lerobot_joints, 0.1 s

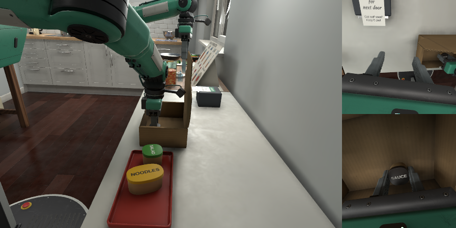R joints 87 10 -117 84 -91 63 -97, 576 11 26, 1 0 -100, -14 -99 0, 39. L joints 79 36 -68 72 82 -98 17, 720 269 245, 1 -11 -99, -29 -95 10, 60. Torso joints 677. Base. Camera 546 -657 383, 12 90 -41, 99 -11 4
{"right_j1.pos": 86.8, "right_j2.pos": 9.8, "right_j3.pos": -116.6, "right_j4.pos": 83.8, "right_j5.pos": -91.1, "right_j6.pos": 62.7, "right_j7.pos": -97.0, "right_grip.pos": 35, "left_j1.pos": 79.4, "left_j2.pos": 36.3, "left_j3.pos": -68.3, "left_j4.pos": 72.2, "left_j5.pos": 81.9, "left_j6.pos": -97.8, "left_j7.pos": 17.1, "left_grip.pos": 55, "t1.pos": 677.0, "forward.pos": 0.0, "left.pos": 0.0, "turn_left.pos": 0.0}

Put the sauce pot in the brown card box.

{"right_j1.pos": 86.5, "right_j2.pos": 9.8, "right_j3.pos": -116.8, "right_j4.pos": 83.5, "right_j5.pos": -91.2, "right_j6.pos": 62.5, "right_j7.pos": -97.2, "right_grip.pos": 47, "left_j1.pos": 79.4, "left_j2.pos": 36.2, "left_j3.pos": -68.3, "left_j4.pos": 72.0, "left_j5.pos": 81.9, "left_j6.pos": -97.9, "left_j7.pos": 17.0, "left_grip.pos": 55, "t1.pos": 676.3, "forward.pos": 0.1, "left.pos": 0.3, "turn_left.pos": 0.0}
